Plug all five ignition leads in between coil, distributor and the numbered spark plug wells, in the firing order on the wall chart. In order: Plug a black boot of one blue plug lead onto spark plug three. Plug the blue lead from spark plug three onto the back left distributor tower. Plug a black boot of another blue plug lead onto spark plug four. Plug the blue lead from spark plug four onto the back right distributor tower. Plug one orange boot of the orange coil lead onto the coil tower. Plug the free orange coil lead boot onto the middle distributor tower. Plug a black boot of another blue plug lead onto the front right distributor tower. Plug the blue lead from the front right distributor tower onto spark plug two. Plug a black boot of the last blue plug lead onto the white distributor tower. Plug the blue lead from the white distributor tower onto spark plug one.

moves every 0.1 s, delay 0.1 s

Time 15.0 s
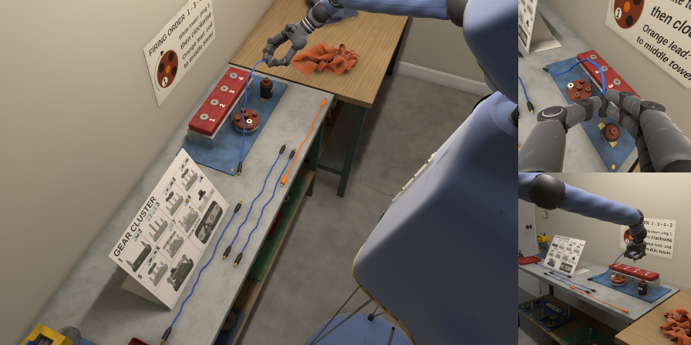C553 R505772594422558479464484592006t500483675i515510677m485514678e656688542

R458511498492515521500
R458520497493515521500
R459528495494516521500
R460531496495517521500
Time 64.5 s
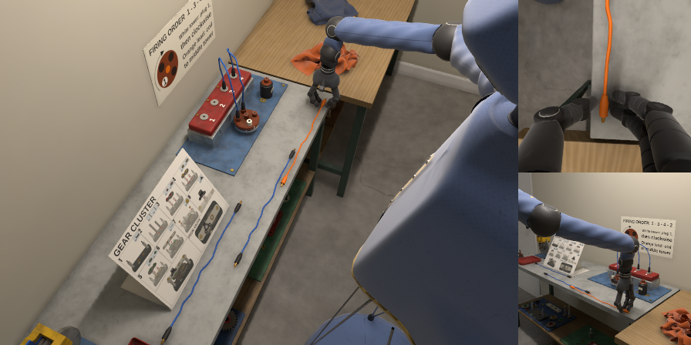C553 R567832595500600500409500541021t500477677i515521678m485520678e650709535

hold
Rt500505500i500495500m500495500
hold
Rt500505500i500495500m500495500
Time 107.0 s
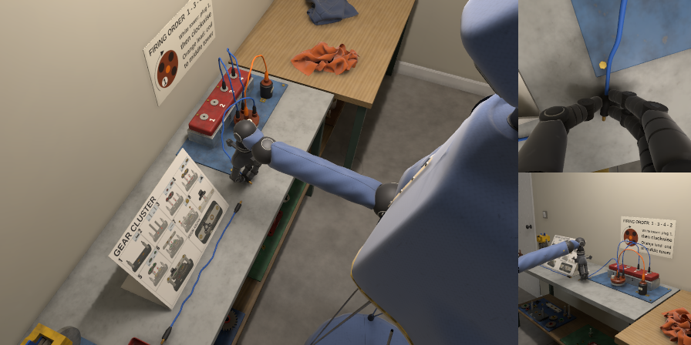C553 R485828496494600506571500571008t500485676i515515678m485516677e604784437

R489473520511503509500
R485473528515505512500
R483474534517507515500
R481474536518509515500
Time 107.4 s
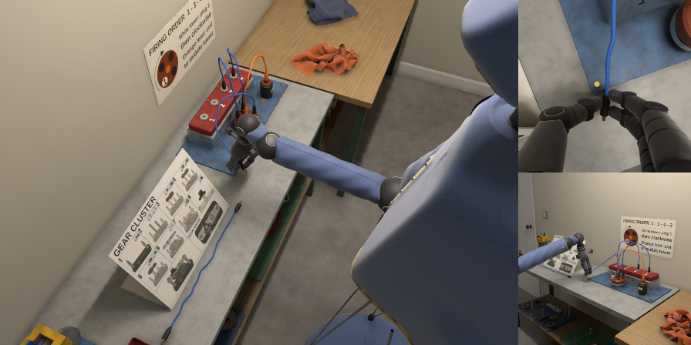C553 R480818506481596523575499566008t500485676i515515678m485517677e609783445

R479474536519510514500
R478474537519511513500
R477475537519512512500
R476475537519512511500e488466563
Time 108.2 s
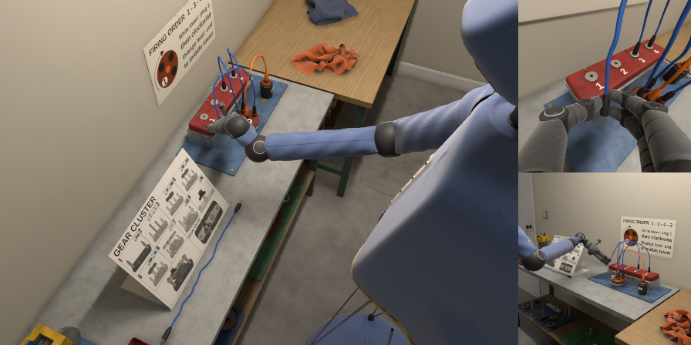C553 R460798540470560575592498538008t500485676i515515678m485516677e599760488

R482490540522510507500e454480500
R486495540522510506500e454485490
R490499540521509505500e454489483
R495503535519508503500e457492479
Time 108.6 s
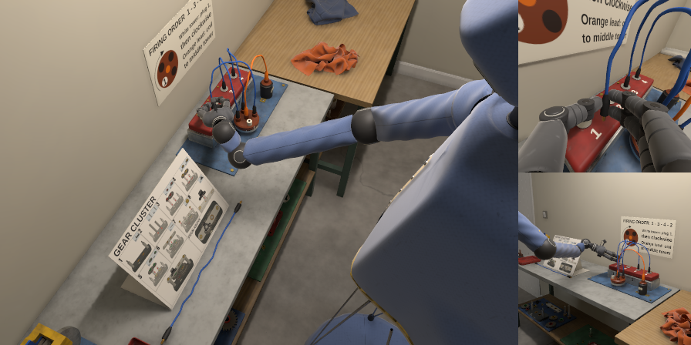C553 R453795558479531592597498523008t500485676i515515678m485516677e580752486

R498504528516507502500
R500504519512505501500
R501503511507503501500
R502502504
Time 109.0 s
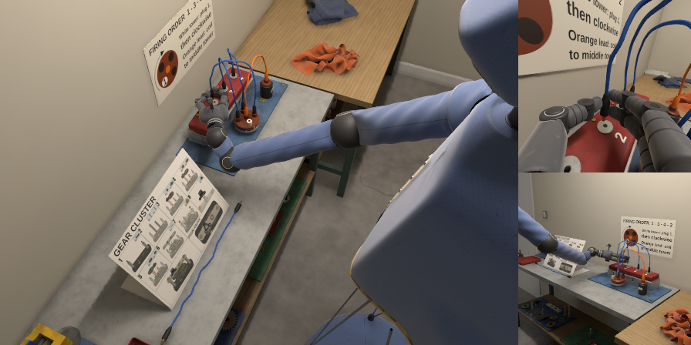C553 R452796570486512598599497515008t500485676i515515678m485516677e569750480

hold
hold
hold
hold
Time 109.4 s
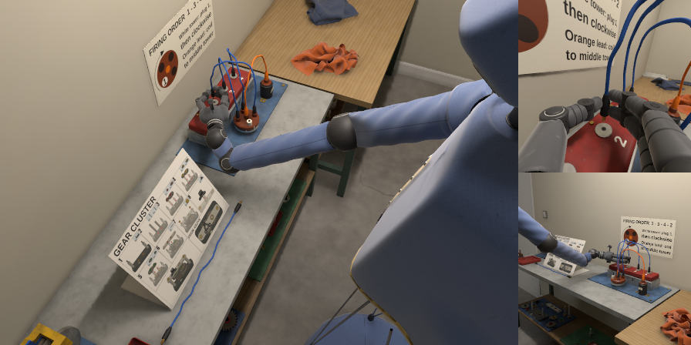C553 R453796571487509599599497514008t500485676i515515678m485516677e568750478

hold
hold
hold
R501498498
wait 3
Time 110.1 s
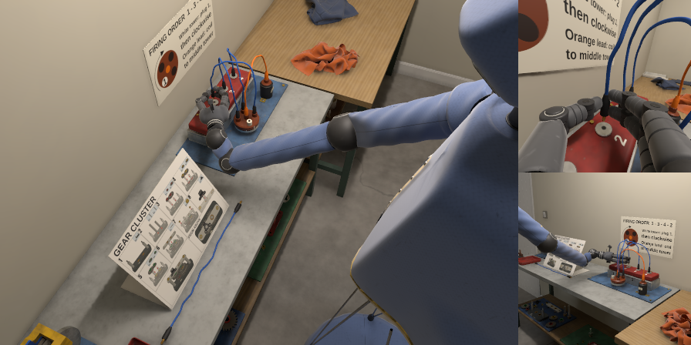C553 R453796571487510599599497514008t500485676i515515678m485516677e568750478

R500501498
R501504498
R502507498
R502508499499499500500
R501507498
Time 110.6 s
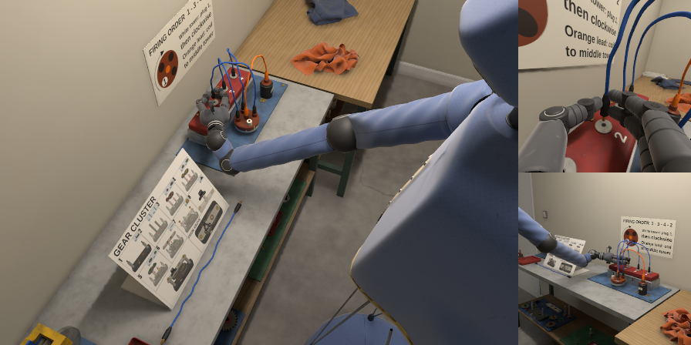C553 R453799571487510599599497514008t500485676i515515678m485516677e568751477

R501505499
R500503498
R501501498
hold
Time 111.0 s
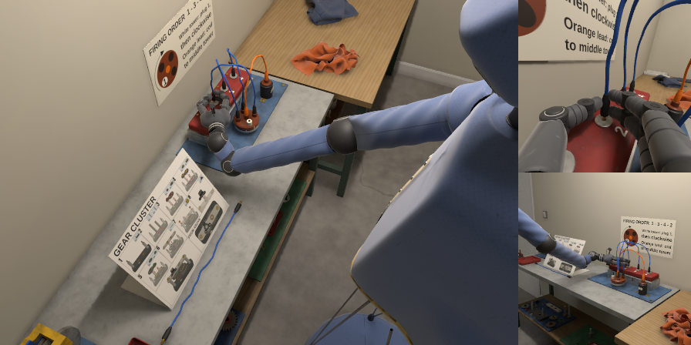C553 R453802571486511598599497514008t500485676i515515678m485517677e568752476

hold
hold
R500503499
R501506499
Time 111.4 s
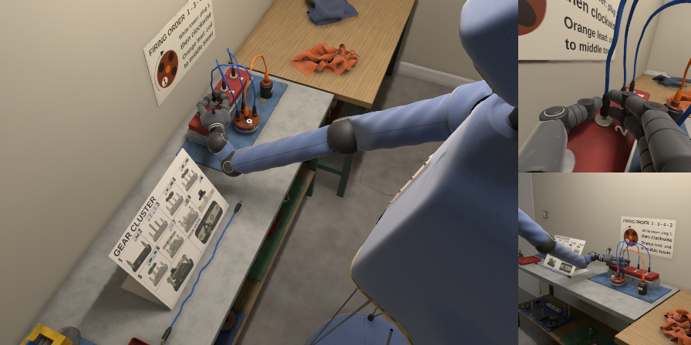C553 R453802571486511598599497514008t500485676i515515678m485516677e567752475

R501508498
R500508499
R500511499
R501512499
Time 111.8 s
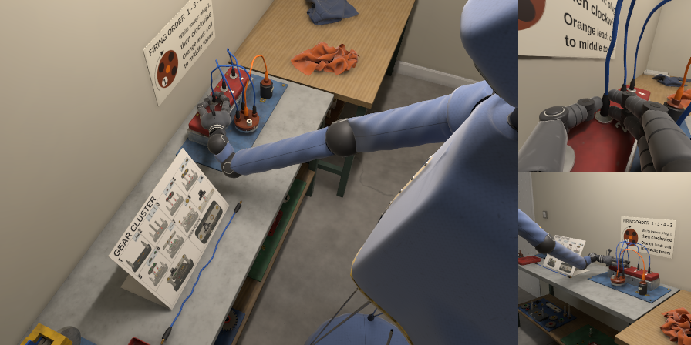C553 R453804571486510599599497514008t500485676i515515678m485516677e566752473

hold
R501508499e497499499
R501503499e500499503
R501498499e503500505
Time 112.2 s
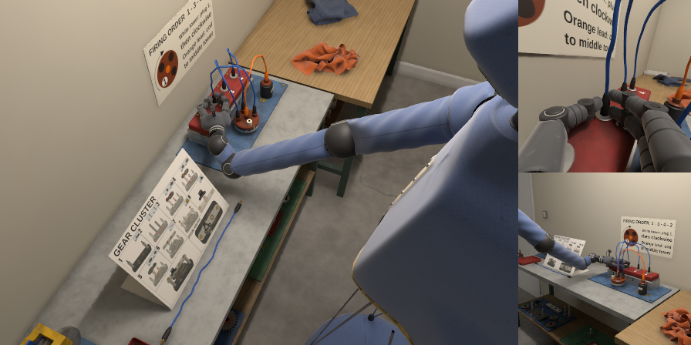C553 R453805571486510599599497514008t500485676i515515678m485516677e565751473

R501497499
hold
R501497498
hold
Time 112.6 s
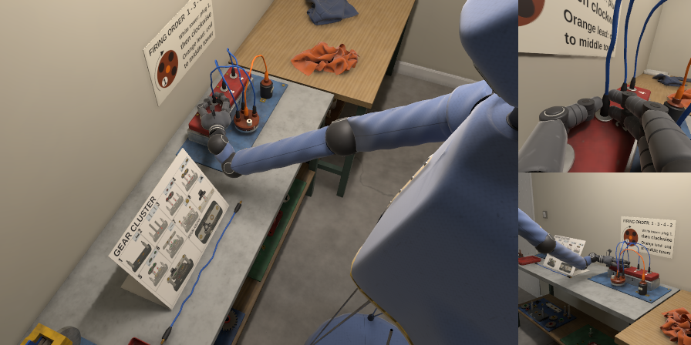C553 R453805571486511598599497514008t500485676i515515678m485516677e567752475

hold
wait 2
R501496499
hold
hold
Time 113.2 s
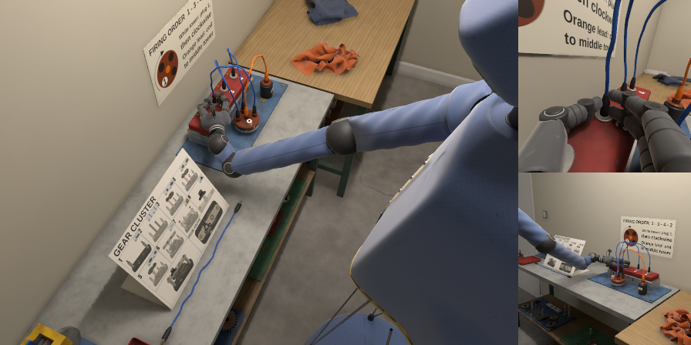C553 R453804571486511598599497514008t500485676i515515678m485516677e567752475

R501497499t500523488m500481492
R501498499t500516492i500486494m500487495
Rt500503498i500498498m500497499
Rt500494501i500505500m500504501
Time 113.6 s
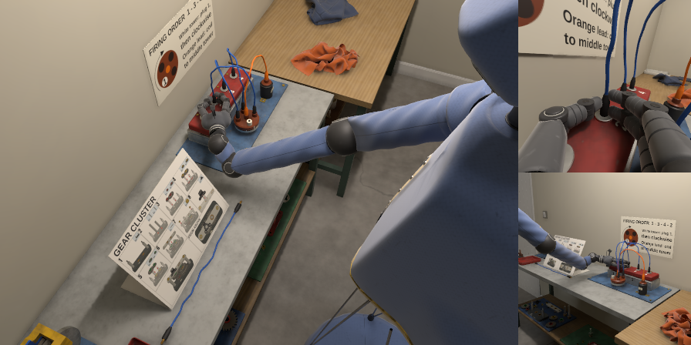C553 R454804571486511598599497514009t500484676i515515678m485516677e567752475

Rt500493501i500507500m500505501
Rt500493501i500507501m500505501
Ri500503500
Rt500499500m500501500
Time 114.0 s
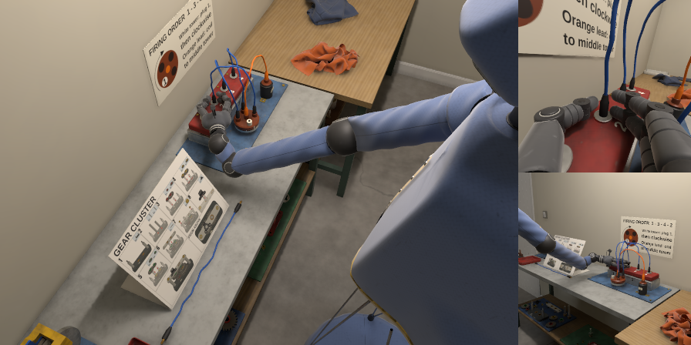C553 R454804571486511598599497514022t500477677i515522678m485521678e567752475

R499499498
R499499497
hold
hold
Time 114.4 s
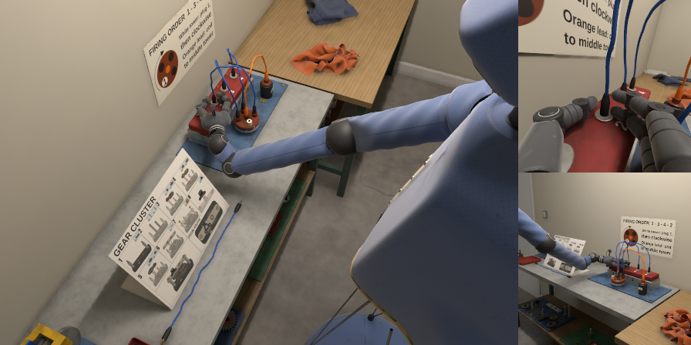C553 R453805571486511598599497514022t500477677i515521678m485521678e567752474

hold
R500497496
R501495492
R502492487500499499500
R502490483500497499500
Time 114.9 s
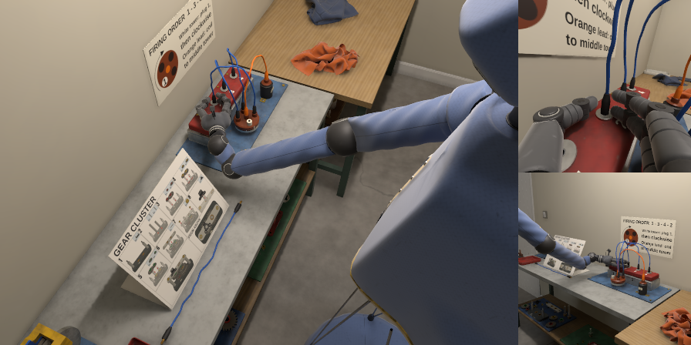C553 R454803568485511598599497515022t500477677i515521678m485521678e569753475

R502490479500492498500
R502490475500487496500
R504493472499481494500e560511530
R504495471498476493500e571510532
